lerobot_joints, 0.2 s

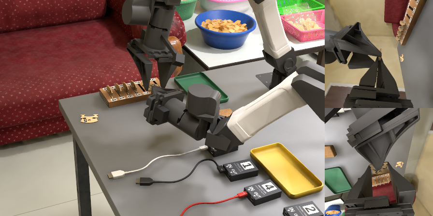R joints 6 25 72 70 91 85, 487 -219 131, 22 -1 -98, 96 18 21, 45. L joints 42 56 81 -52 67 80, 485 -220 120, 42 -90 7, 21 2 -98, 3. Camera 890 871 797, -31 -79 -53, -94 35 2
{"right_j1.pos": 5.5, "right_j2.pos": 25.4, "right_j3.pos": 72.1, "right_j4.pos": 70.2, "right_j5.pos": 91.5, "right_j6.pos": 85.3, "right_grip.pos": 60, "left_j1.pos": 41.5, "left_j2.pos": 56.5, "left_j3.pos": 81.0, "left_j4.pos": -52.1, "left_j5.pos": 66.6, "left_j6.pos": 80.4, "left_grip.pos": 4}

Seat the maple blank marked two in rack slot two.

{"right_j1.pos": 5.5, "right_j2.pos": 25.4, "right_j3.pos": 72.1, "right_j4.pos": 70.2, "right_j5.pos": 91.5, "right_j6.pos": 85.3, "right_grip.pos": 91, "left_j1.pos": 41.5, "left_j2.pos": 56.5, "left_j3.pos": 81.0, "left_j4.pos": -52.1, "left_j5.pos": 66.6, "left_j6.pos": 80.4, "left_grip.pos": 0}
